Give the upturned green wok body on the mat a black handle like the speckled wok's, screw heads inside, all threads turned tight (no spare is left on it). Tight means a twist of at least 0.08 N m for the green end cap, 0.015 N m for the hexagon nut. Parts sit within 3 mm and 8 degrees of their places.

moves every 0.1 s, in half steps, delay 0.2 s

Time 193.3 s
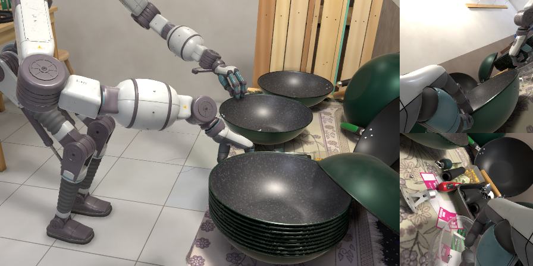C528 R534685532509594467597500526000t524542633i527570636m509555584e402600506 L543674668537574444459567562000t522446651i529429653m506427654e437616789

Rt500500499i500501500
Rt500499500
Rt500498500i500501499
Ri500501499
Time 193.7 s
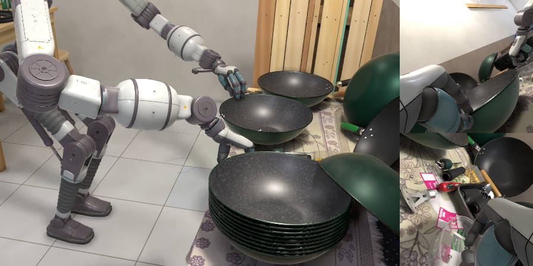C528 R534685532509594467597500526001t524542633i527571636m509555584e402600507 L543674668537574444459567562000t522446651i530429653m506427654e437616789

Rt500496500i499503500
Rt500494500i499508500m500500502
Rt500492501i499510500m500499505
Rt500496501i499508500m500500506
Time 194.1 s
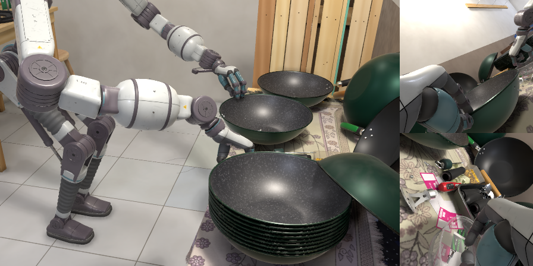C528 R534686532509594467597500526008t524537633i526576635m509555586e402600507 L543674668537574444459567562000t522446651i530429653m506427654e437616789

Rt500499500m500500505
Rm500500504
hold
hold
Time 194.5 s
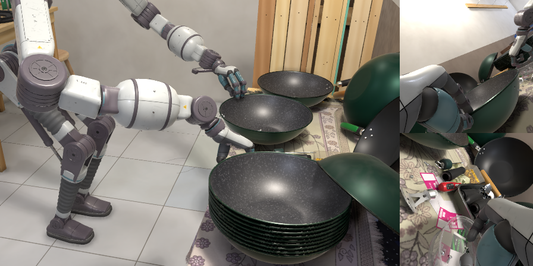C528 R534686532509594467597500526013t524534633i526582635m509554592e402600506 L543674668537574444459567562000t522446651i530429653m506427654e437616789

R500498500
R500490500
R500484500
R500488500
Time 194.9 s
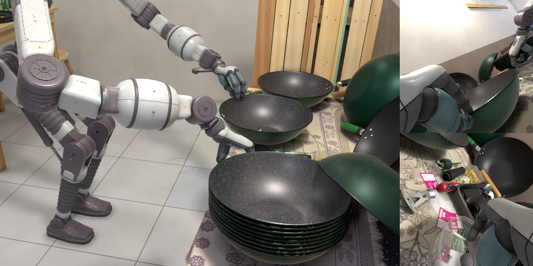C528 R534685532509594467597500526013t524534633i526582635m509554593e402600506 L543674668537574444459567562000t522446651i530429653m506427654e437616789

hold
hold
R503460505t500502500i500498500
R507422515504502499500i500499500
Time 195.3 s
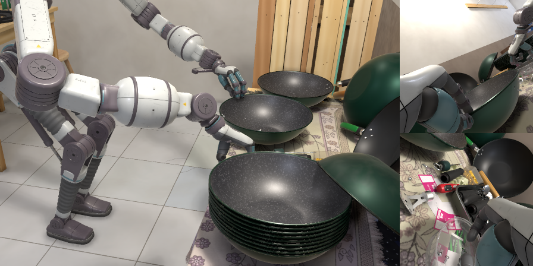C528 R534683532509594467597500526013t524534633i526582635m509554593e402599506 L543674668537574444459567562000t522446651i530429653m506427654e437616789

R516418540510506500500i500497499m500500499
R525442566516512501500i500498500m500501500
R533456581518514500500t500503500i500497500e541512522
R535458585518514500500t500501499i500498499m500500499e544514526
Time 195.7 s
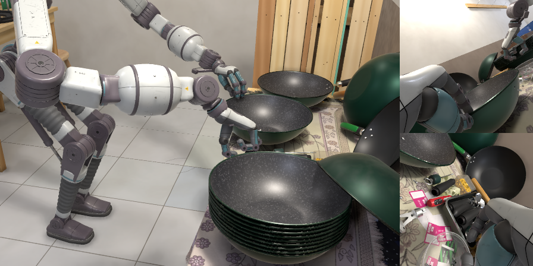C528 R537668540508596474598498521010t524536633i526580635m509554592e404597505 L543674668537574444459567562000t522446651i529429653m506428654e437616788

R534464587520516500500t500499500i500499500m500500501e545520532
R534476589522516500500
R536490589522516500500t500501500i500498500m500500499
R536502591520516500500t500501500i500499500m499500500
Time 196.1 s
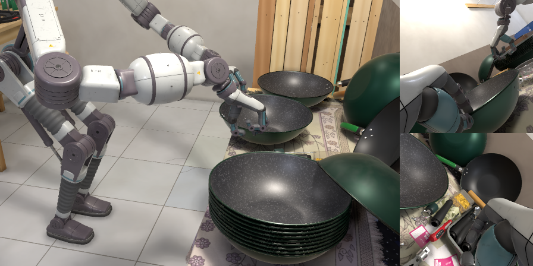C528 R546661562505599490600495507010t524536633i526578635m509554593e414601512 L543674668537574444459567562000t522446651i530429653m506428654e437616789

R535512591520516500500m500499500
R535514591520516500500t500501500i500501500m500500501e540536555
R533518591522516500500e538534558
R535520591522516500500
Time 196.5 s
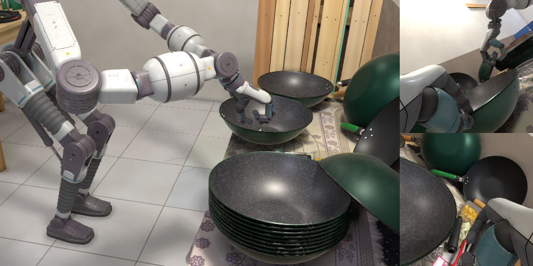C528 R553663580504600503600496496008t524537633i526577635m508554593e423610524 L543674668537574444459567562000t522446651i530429653m506427654e437616789

R532526589520516500500
R532528589520514498500
R533534585520514498500e524536569
R531544582518514498500e522534569
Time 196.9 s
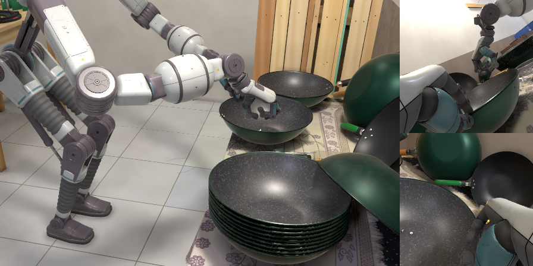C528 R560668600505598519599498483008t524538633i526578635m508554593e430619539 L543674668537574444459567562000t522446651i530429653m506428654e437616788

R528554578518514498500e516536570
R527562574518514498500e513538573
R527566572516514499500e511534575
R524568571514512499500
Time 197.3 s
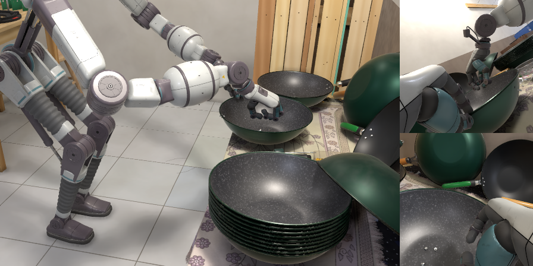C528 R568680620508594534596501472008t524538633i526578635m508554593e435626554 L543674668537574444459567562000t522446651i530429653m506428654e437616789

R523570565514512497500 Lt503484493
R521568555514510497500
R511544533508506498500
R504514509
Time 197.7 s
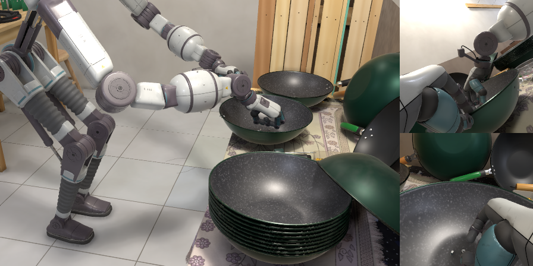C528 R572693633511590542594505465008t524538633i526578635m508554593e437632570 L543674668537574444459567562000t522446651i530429653m506427654e437616789

hold
R500500500
hold
R502502508
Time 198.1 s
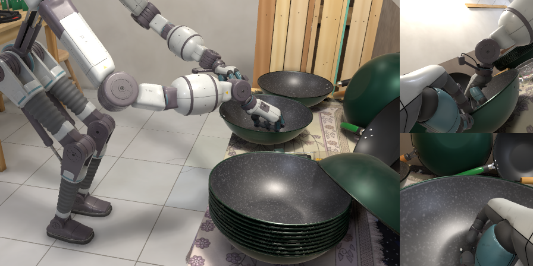C528 R573695634512590542593504464008t524538633i526578635m508554593e437632572 L543674668537574444459567562000t522446651i530429653m506428654e437616788

R502504512
R505504515
R504506511
R502510508
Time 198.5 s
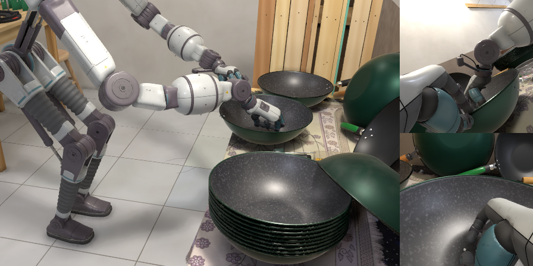C528 R573696636512590543593504464008t524538633i526578635m508554593e438632574 L543674668537574444459567562000t522446651i530429653m506428654e437616788

R501514504
R500510502
hold
hold
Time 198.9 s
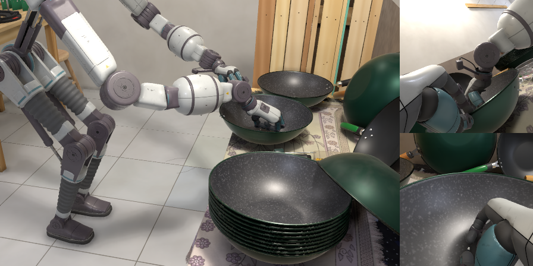C528 R574698637512590542593504464008t524538633i526578635m508554593e438633576 L543674668537574444459567562000t522446651i530429653m506428654e437616788

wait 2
R500502500
hold
R500502500
R500502500
R500504500
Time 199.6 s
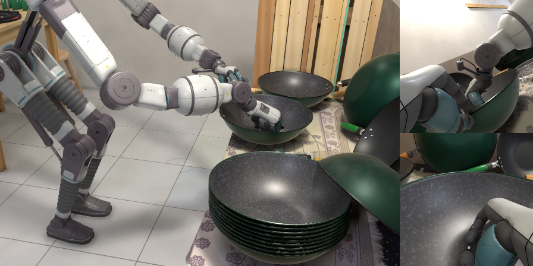C528 R574698637512590542593504464008t524538633i526578635m508554593e438633576 L543674668537574444459567562000t522446651i530429653m506428654e437616788

hold
R500502500
R500502500
hold
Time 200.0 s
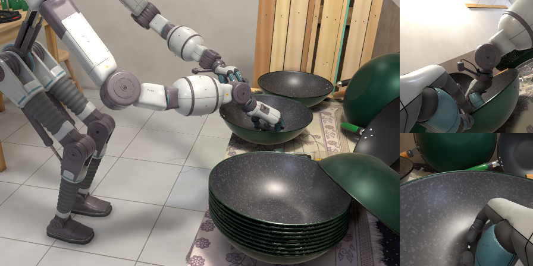C528 R574699637512590542593504464008t524538633i526578635m508554593e438633576 L543674668537574444459567562000t522446651i530429653m506428654e437616788

R500502500
R500504500
hold
R500500500
Rt500501501
Ri500500501
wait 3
R502500500t499500500
R504500499i499500500
hold
R502502500
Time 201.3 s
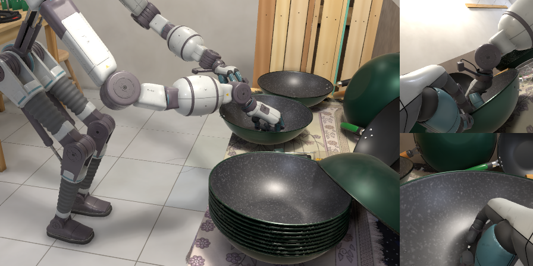C528 R574699637512590542593504464007t524539634i526578636m508554593e439633577 L543674668537574444459567562000t522446651i530429653m506428654e437616788

Rt500499499
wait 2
Rt500504500i500496500
Ri501495500
Rt501505501i501495500
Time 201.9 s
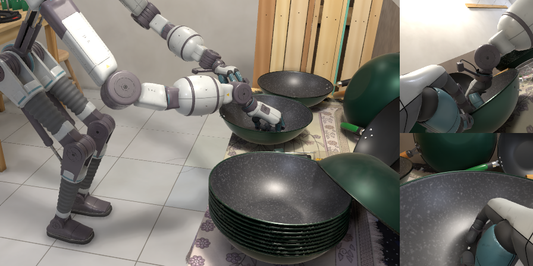C528 R574699637512590542593504464007t524539633i526577635m508554593e439632577 L543674668537574444459567562000t522446651i530429653m506428654e437616788

Rt500503500i500495500
Rt500503500i500495500
Rt500503500i501495500
Rt500503500i501495500
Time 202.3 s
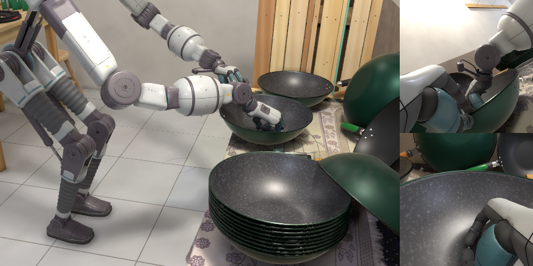C528 R574699637512590542593504464000t524544633i527570636m508554593e439632577 L543674668537574444459567562000t522446651i530429653m506428654e437616788

Rt500503500
Rt500499500i500499499
Rt500501499i500498498m500500497
Rm500499496
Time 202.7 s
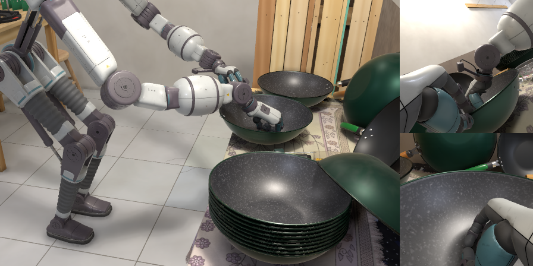C528 R574699637512590542593504464000t524546633i528567636m508554593e439632577 L543674668537574444459567562000t522446651i530429653m506428654e437616788

Rt500502499i500498499
Rm500500496
hold
R500498500m500501497
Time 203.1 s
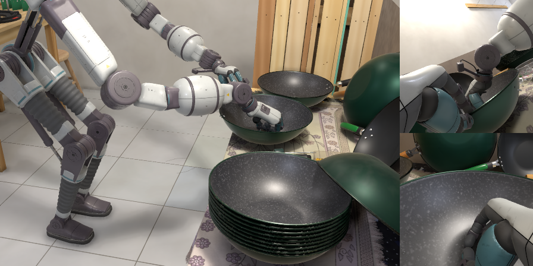C528 R574699637512590542593504464000t524545633i528567635m509554589e439632577 L543674668537574444459567562000t522446651i530429653m506428654e437616788

R500496500
R500492500
R500488500
R500490500
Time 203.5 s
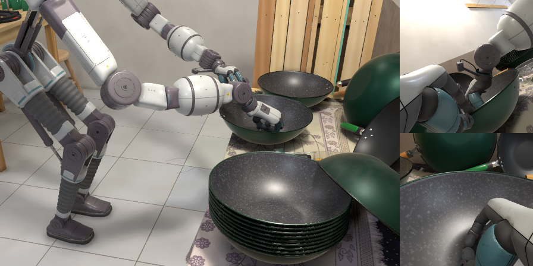C528 R574698637512590542593504464000t524545633i527567635m509555586e439632576 L543674668537574444459567562000t522446651i530429653m506428654e437616788

hold
hold
R500494500493494497500 Lt501484494
R500488500487486496500
